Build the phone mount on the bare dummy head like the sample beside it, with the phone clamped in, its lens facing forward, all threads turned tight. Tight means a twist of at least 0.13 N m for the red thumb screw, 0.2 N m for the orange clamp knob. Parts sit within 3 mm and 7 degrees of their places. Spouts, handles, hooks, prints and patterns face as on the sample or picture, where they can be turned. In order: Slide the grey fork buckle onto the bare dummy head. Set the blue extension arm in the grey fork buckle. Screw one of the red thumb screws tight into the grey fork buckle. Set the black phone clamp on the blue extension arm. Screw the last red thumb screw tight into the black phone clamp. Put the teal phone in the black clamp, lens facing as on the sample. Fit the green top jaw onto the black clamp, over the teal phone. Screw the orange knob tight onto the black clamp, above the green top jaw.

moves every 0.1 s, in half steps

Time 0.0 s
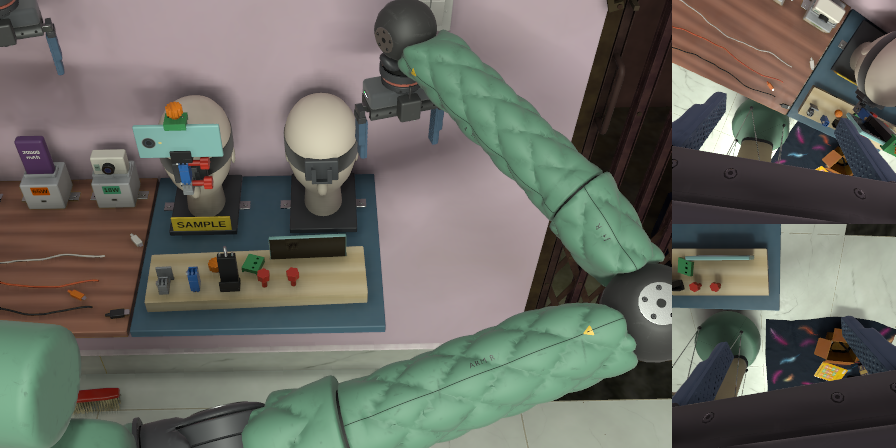C547 R525706488500600500596500528110e594685387 L371689513500600500596500528110e285654422

R499498496 L499498497
R487502496 L499496496
R470508495
R446520492
R421536490500500500460
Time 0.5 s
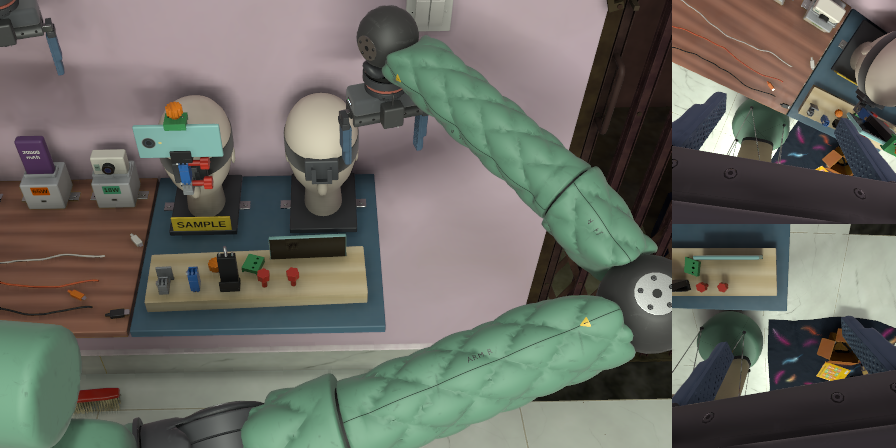C547 R517710487500600500596500528110e593683389 L371689513500600500596500528110e284654422

R404550491500500500460
R400558492502500501460e469444541
R396562491502500501460
R397564489499500502460
R394564490499502502500
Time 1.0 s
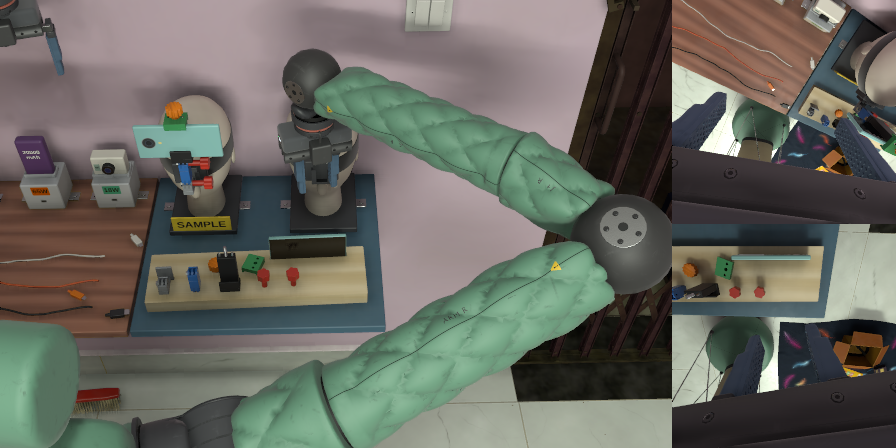C547 R492725485501600500596499528043e585668400 L371689513500600500596500528110e285654422

R392562492501506503500 L499498497
R390558491502510501500
R388554490502514501500
R386550490501516503500
R383546491501516503500
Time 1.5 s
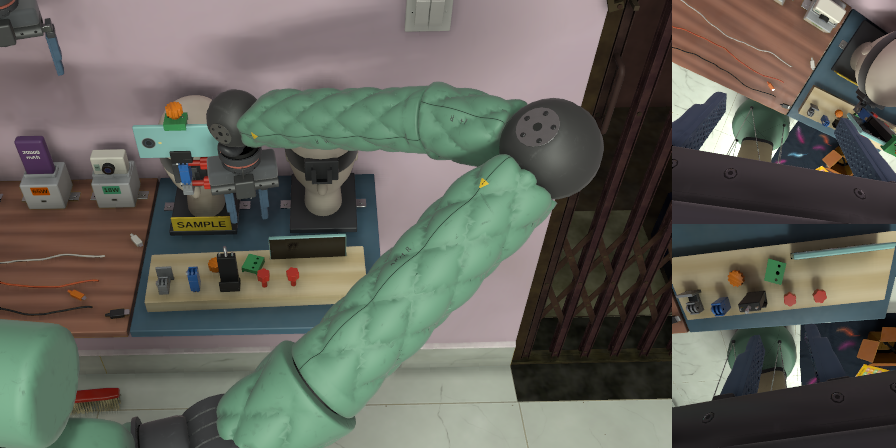C547 R459743483501600500599499516042e563648419 L371689513500600500596500528110e285654422

R383542491501516503500
R382544489501514503500e374448589
R384546489499512502500e371458586
R386550490499508502500e368474587
R396558491502504501500e395514595
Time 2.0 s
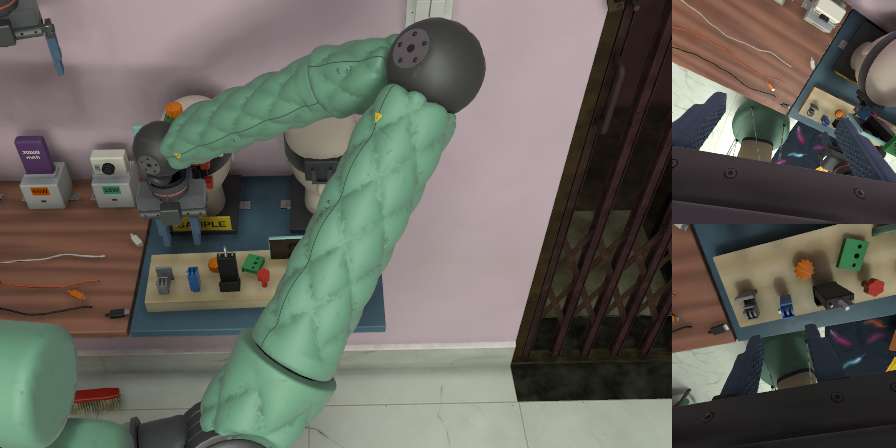C547 R428757481501600500600499506042e531634439 L371689513500600500596500528110e285654422

R414564492502502501500e437562604
R443562495e477592595
R468560496e498600581
R484546499e507582559
R492530498e505560539
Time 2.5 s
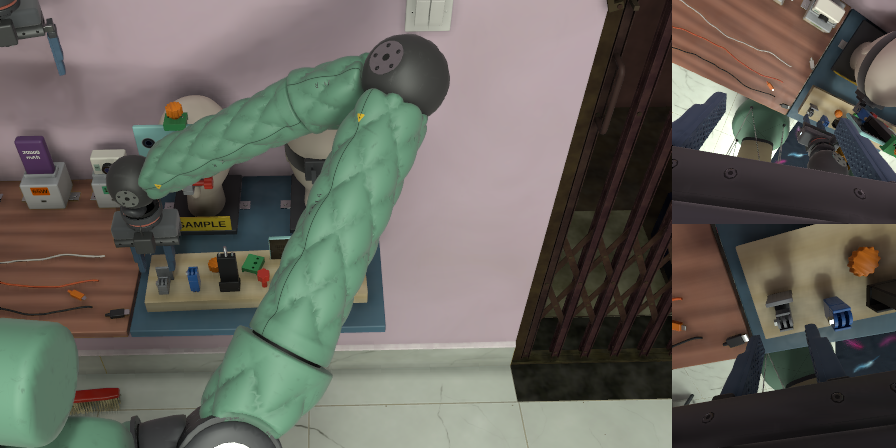C547 R417773480500600500600500505042e524652460 L371689513500600500596501528110e285654422

R497518497e501536525
R497510497
R498504499
hold
hold
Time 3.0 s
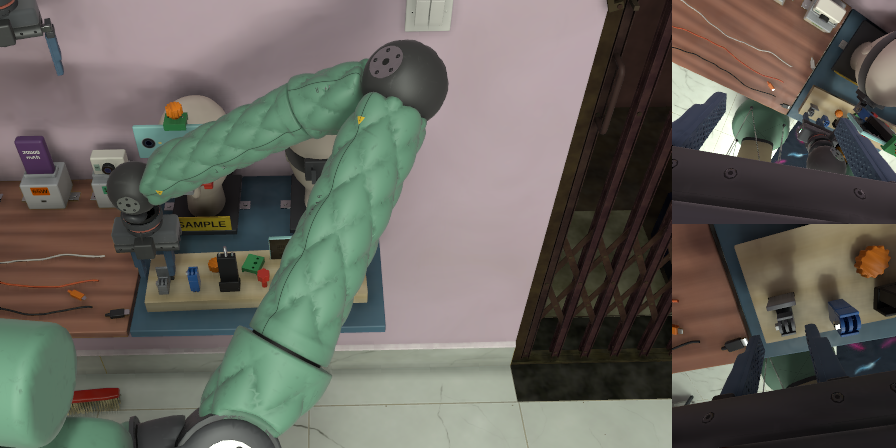C547 R417775480500600500600500505042e524656462 L371689513500600500596500528110e285653422

hold
hold
hold
hold
R497494495
hold
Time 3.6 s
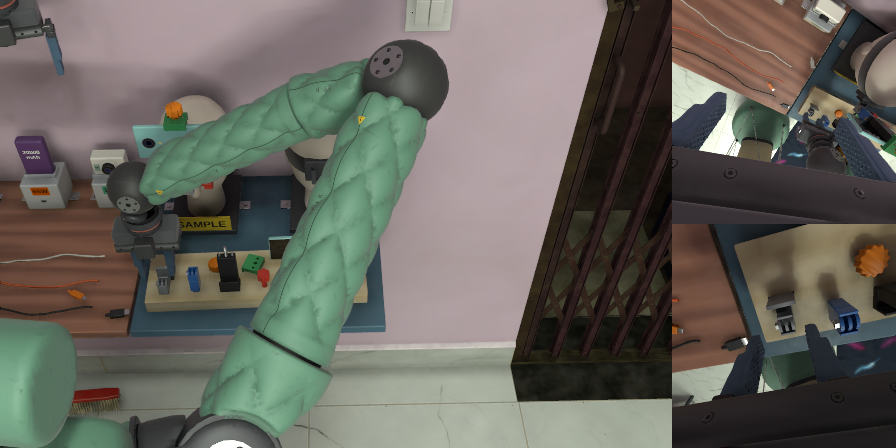C547 R417775480500600500600500505042e525656462 L371689513500600500596500528110e285653422

hold
hold
R500514500
R500530500500498500500
R500540500
R500538500
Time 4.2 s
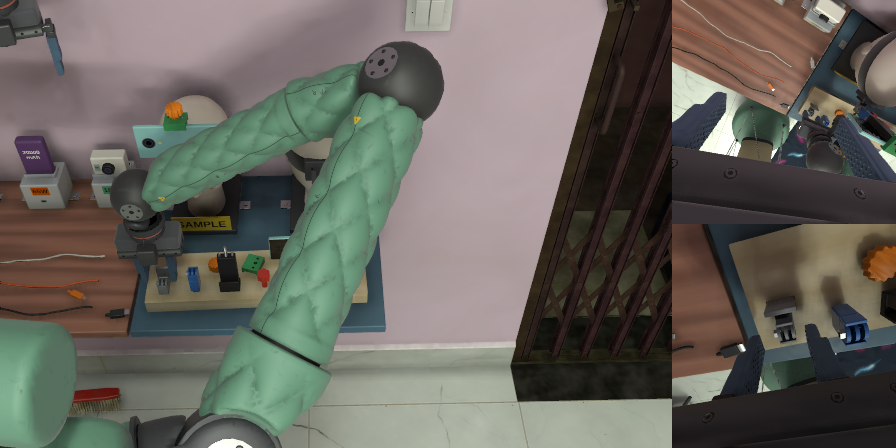C547 R417781480500600500600500506042e523658464 L371689513500600500596500528110e285653422

R501532498
R499520497
R499510497
R499506497
hold
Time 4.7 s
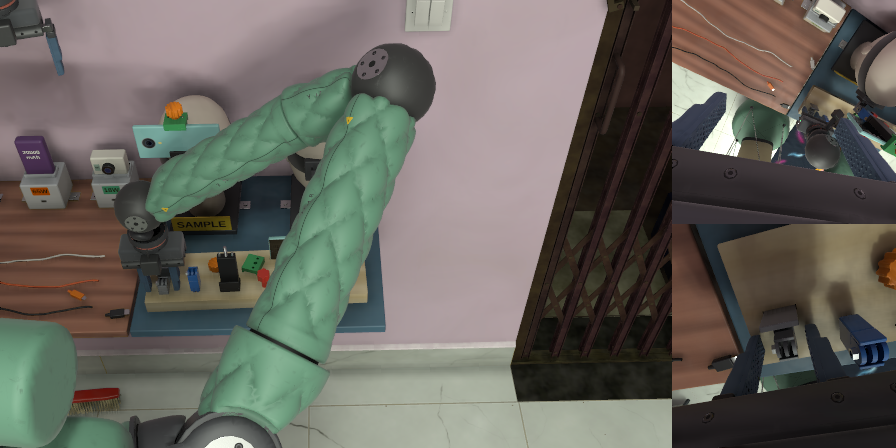C547 R417787480500600500600500506042e521661467 L371689513500600500596500528110e285653422

hold
R499496497500500500460
R499496497500500500460
R499498497500500500460
R499498497500500500472
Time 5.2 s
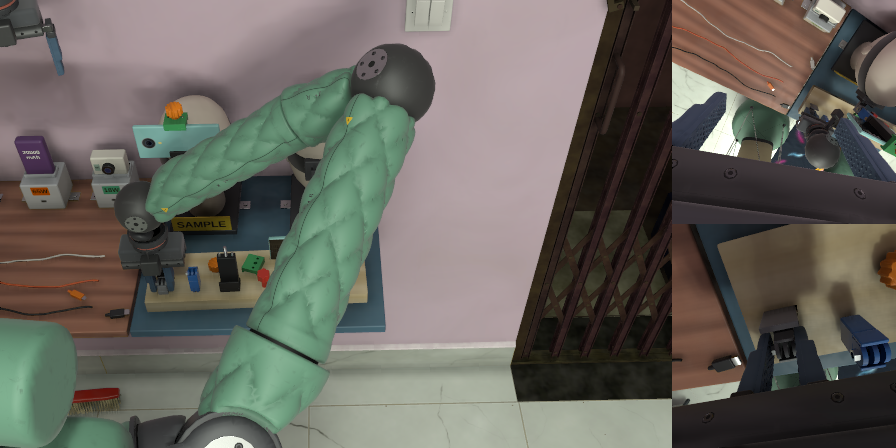C547 R417787480500600500600500506021e521661467 L371689513500600500596500528110e285653422

hold
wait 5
R501478496
R505456497e516496488
R522426496e543490469
R541408496e565486453
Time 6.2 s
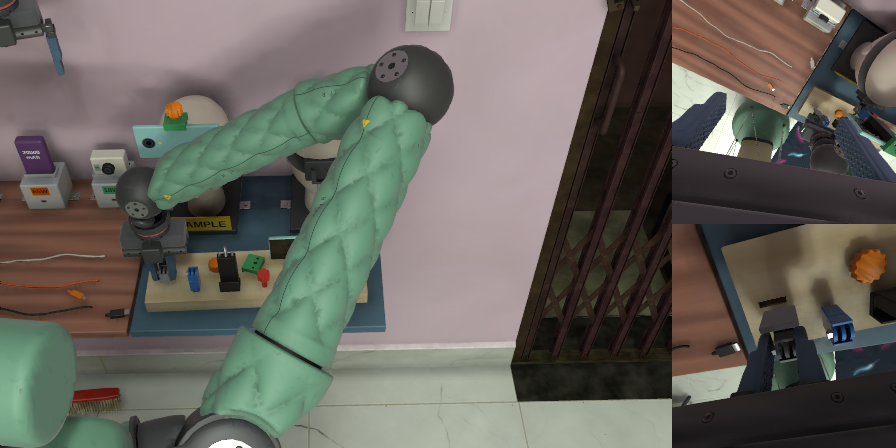C547 R421775480500600500600500506021e527658462 L371689513500600500596500528110e285654422

R558398501
R569398507500502500500
R577402513501502498500
R584410520
R590418528499502497500e578528443
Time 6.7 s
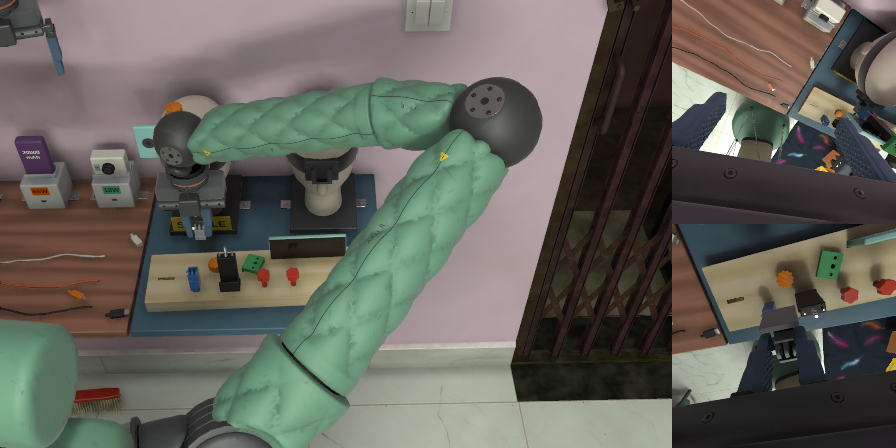C547 R442750484500600500600500505021e552657442 L371689513500600500596500528110e285654422

R595428538499504497500e572538449
R600442550501504498500e559540458
R601452558501504496500e551540463
R594470561
R586486562
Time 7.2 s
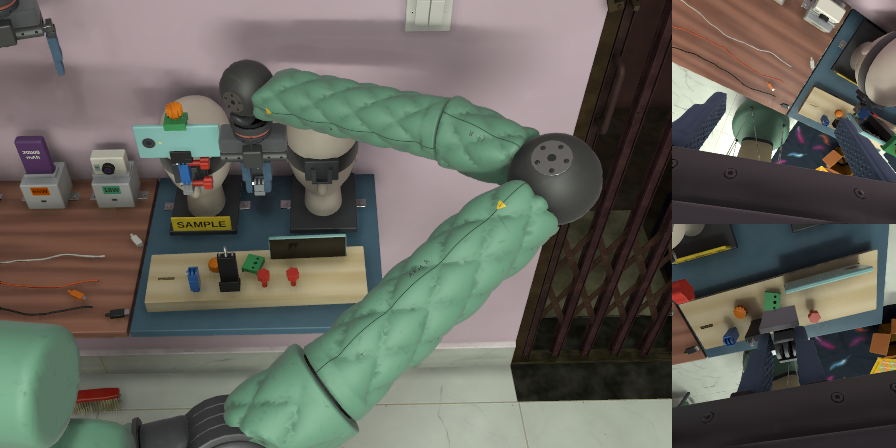C547 R468737499500600500600500502021e570668428 L371689513500600500596500528110e285654422

R569498555501502498500
R553506544
R537508528
R524506516
R515504507501500498500
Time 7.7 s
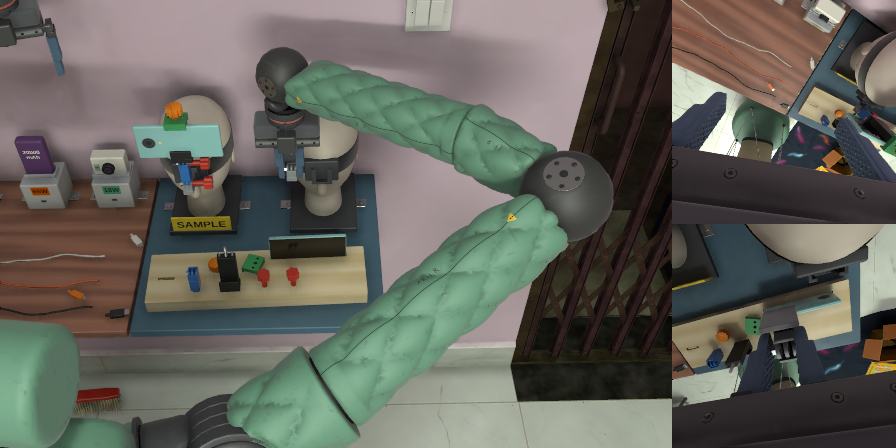C547 R480740508501600500600499502021e574674425 L371689513500600500596500528110e285654422

R508502500
R504500499
hold
hold
hold
R513498504
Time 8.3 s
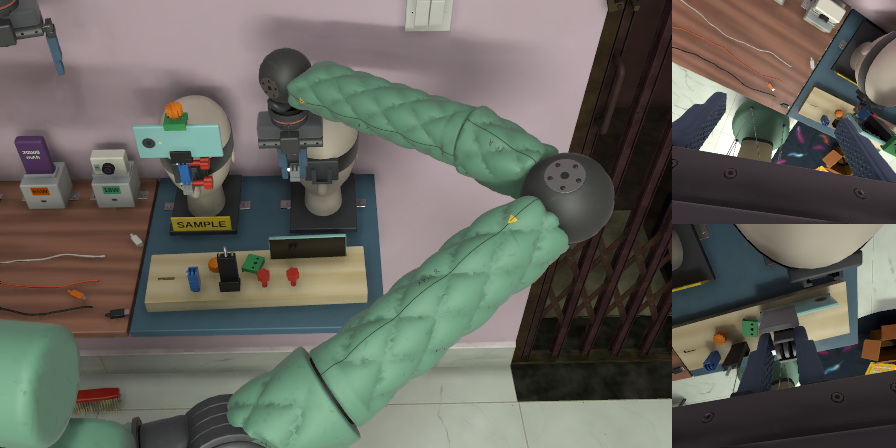C547 R481740509502600500600498502021e575674425 L371689513500600500596500528110e285654422

R532500510
R544502514e513526498
R544504514
R534506511
R519506506
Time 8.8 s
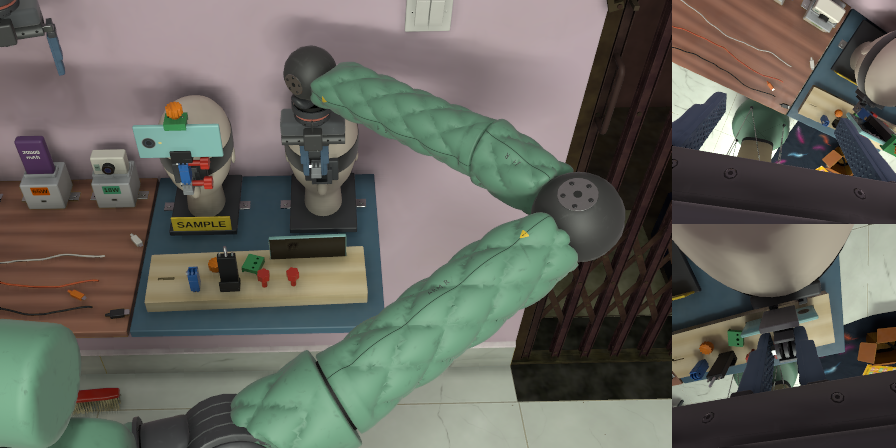C547 R490742512501600500600499502021e579681423 L371689513500600500596500528110e285654422

R508504502
R503502499
hold
hold
hold
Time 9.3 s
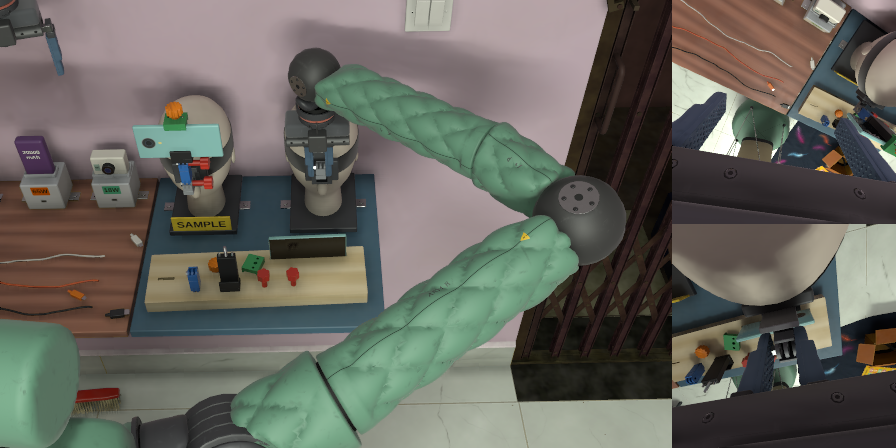C547 R492743513502600500600498502021e580682422 L371689513500600500596500528110e285654422

R499496497
hold
R499498497
R499502497
R499504497
R499506497
